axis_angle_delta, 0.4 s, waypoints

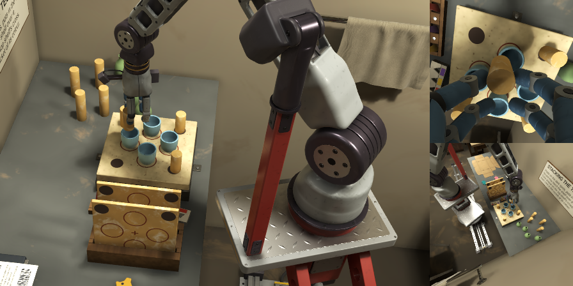R 635 335 952, 1 -1 -100, 100 -7 1, 24, tips 19 -20 147, 18 20 147, -18 16 145, -18 -15 145. Base. Camera -536 567 2054, 66 -26 -70, -27 -96 9

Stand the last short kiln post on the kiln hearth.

position: -4.6 4.0 -5.1; rotation: 0.06 0.03 -1.00 9.8; gripper: 0.8; thumb: 0.0 0.9 -0.3; index: 0.0 -1.3 -0.4; middle: 0.0 -0.7 -0.2; ring: 0.0 0.7 -0.2
base: 0.0 0.0 0.0
